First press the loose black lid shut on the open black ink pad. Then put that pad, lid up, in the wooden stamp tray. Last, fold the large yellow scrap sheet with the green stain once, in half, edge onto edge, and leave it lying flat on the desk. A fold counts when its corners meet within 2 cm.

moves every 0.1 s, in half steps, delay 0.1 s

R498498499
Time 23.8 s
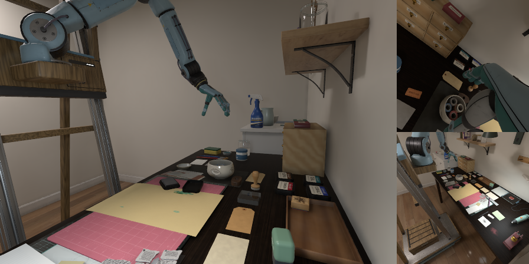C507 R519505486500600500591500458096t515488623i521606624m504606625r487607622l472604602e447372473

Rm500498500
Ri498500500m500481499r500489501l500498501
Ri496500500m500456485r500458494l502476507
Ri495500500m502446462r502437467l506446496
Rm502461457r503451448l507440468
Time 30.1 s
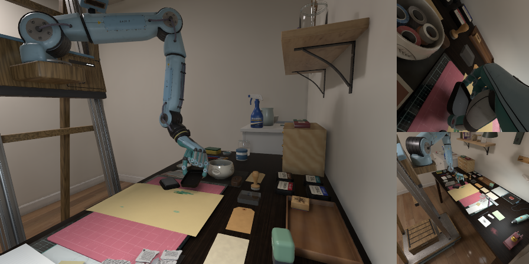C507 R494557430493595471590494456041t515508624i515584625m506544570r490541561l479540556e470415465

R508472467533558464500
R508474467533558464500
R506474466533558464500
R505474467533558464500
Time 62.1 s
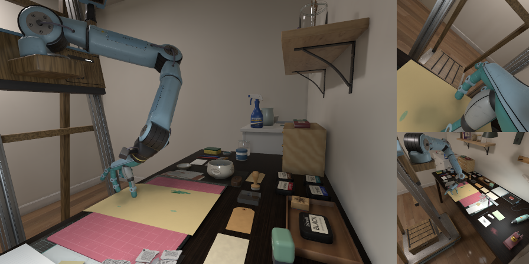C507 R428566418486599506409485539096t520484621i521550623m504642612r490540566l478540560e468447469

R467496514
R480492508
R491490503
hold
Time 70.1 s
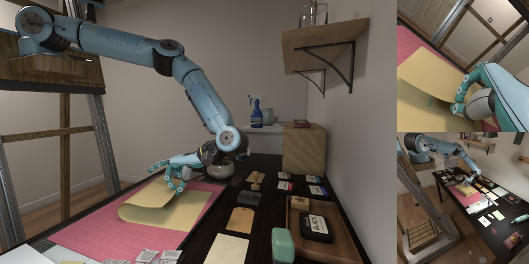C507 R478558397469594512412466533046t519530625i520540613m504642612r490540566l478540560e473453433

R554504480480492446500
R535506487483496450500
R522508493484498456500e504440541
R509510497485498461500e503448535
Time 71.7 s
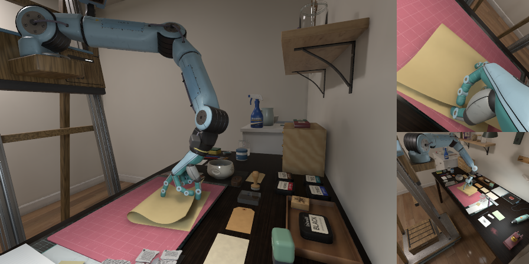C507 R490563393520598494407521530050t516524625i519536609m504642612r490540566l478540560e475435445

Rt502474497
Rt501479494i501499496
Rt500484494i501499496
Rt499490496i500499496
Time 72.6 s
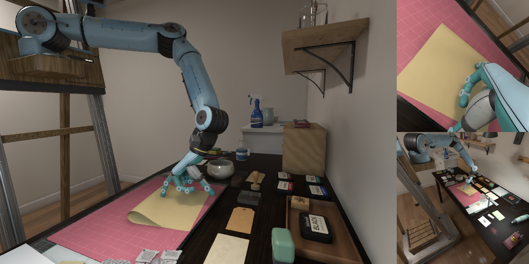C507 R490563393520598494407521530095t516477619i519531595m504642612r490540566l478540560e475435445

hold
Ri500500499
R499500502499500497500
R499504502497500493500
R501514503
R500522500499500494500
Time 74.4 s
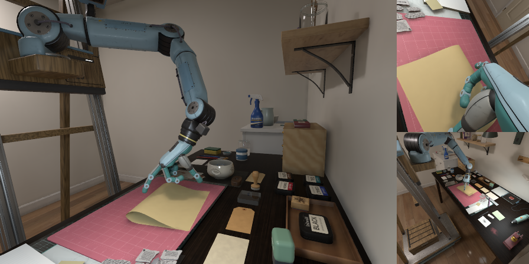C507 R479556397513599502405513470095t516476618i519531593m504643612r490540566l478540560e472430462

R448500516496420507500
R451504516496422507500
R451506516496422507500
R451506516496422507500
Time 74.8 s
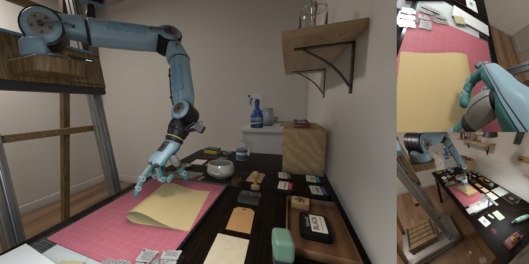C507 R473556399509599504423510437095t516476618i519531593m504643612r490540566l478540560e468427472

R452508518496422507500
R453506517496426507500
R460506514497436505500
R466504511496450502500
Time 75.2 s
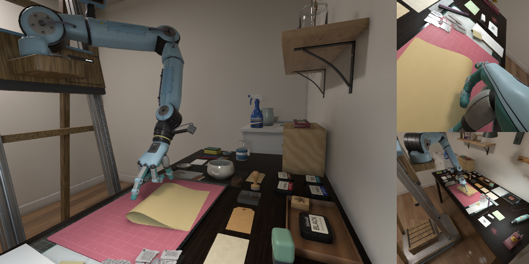C507 R464558402503600505460505409095t516476618i519531593m504643612r490540566l478540560e466426478

R478502507497468501500
hold
hold
R497500501500498500500
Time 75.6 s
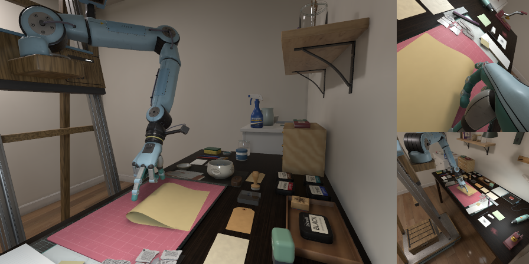C507 R461558403501600504477504403095t516476618i519531593m504643612r490540566l478540560e465425479

hold
hold
R494508498
R491518496
R491518496
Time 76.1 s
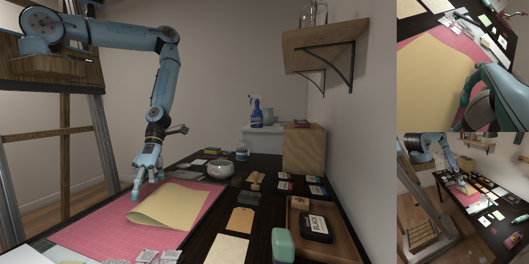C507 R461559403501600504478504403095t516476618i519531593m504643612r490540566l478540560e465425479

R494514498
R496518502
R496528502
R496538502
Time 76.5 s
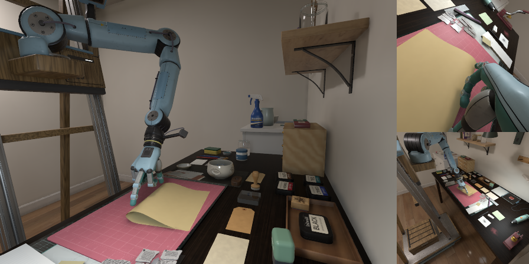C507 R460562403501600504477504403095t516476618i519531593m504643612r490540566l478540560e466428478

R496540502
R499538502
R497534501
hold
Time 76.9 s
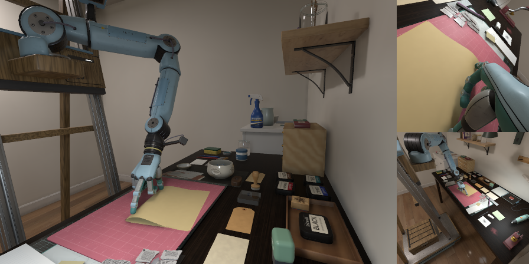C507 R459568403501600504477504403095t516476618i519531593m504643611r490540566l478540560e465434479

hold
R499490502
R499472502
R499458502
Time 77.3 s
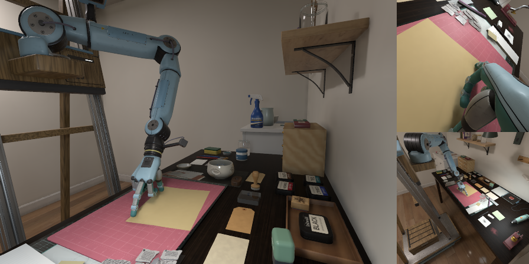C507 R459569403501600504477505403096t516476618i519531593m504643611r490540566l478540560e466436478

R498452499
R498464499
hold
hold
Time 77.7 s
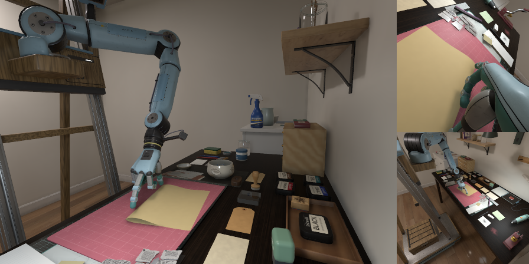C507 R459563403501600504477504403096t516476618i519531593m504643611r490540566l478540560e466430479

hold
hold
R496478502t500515505i501515519m499474513
R493456503t500524506i497560533m500424505
R486428507t500517504i497557528m502408467
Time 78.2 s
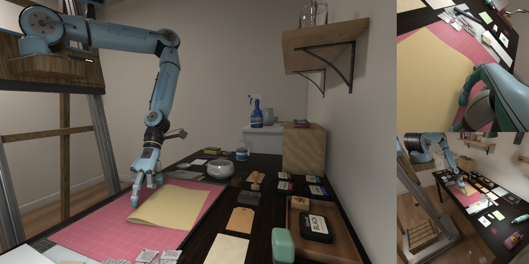C507 R459562403501600504477504403083t516484622i520540607m504625621r490540566l478540560e465429479

R476410511t500503502i496547509m502437450
R464404514t499493499i497523498m502479462
R455406518t499492499i498514497
R456422516t500496499m500499496
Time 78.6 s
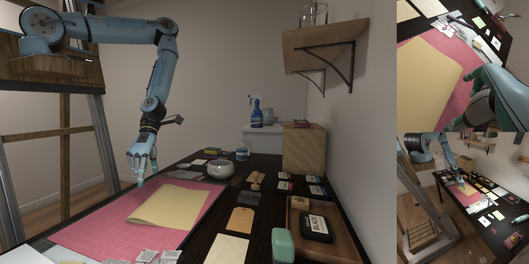C507 R456548405501600504478504403067t515490624i516601625m506544576r490540566l478540560e464417480

R464440514i500503499
R477464509
hold
hold
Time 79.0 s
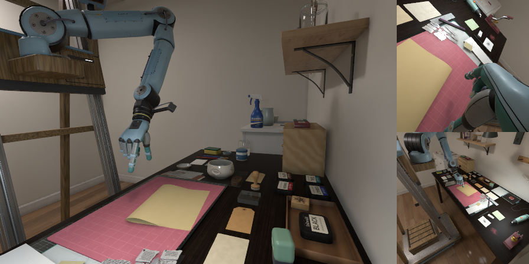C507 R451539407501600504478504403072t515488623i515605624m506543574r490540566l478540560e461406481

hold
hold
hold
hold
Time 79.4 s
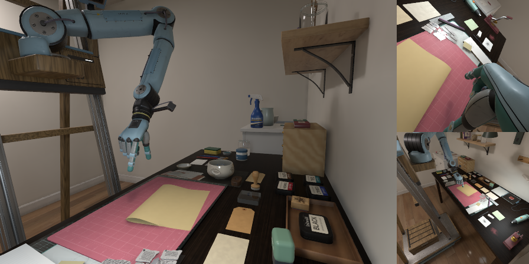C507 R450539407501600504477504403072t515488623i515606624m506543574r490540566l478540560e461405481

hold
hold
hold
hold
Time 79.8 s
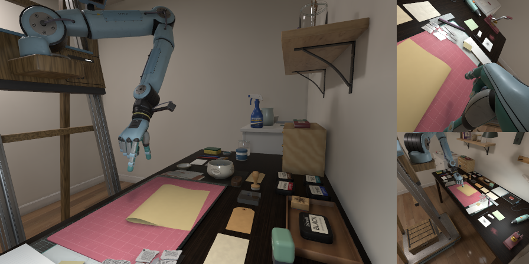C507 R450539407501600504477504403072t515488623i515606624m506543574r490540566l478540560e461405481

hold
hold
hold
hold
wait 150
done
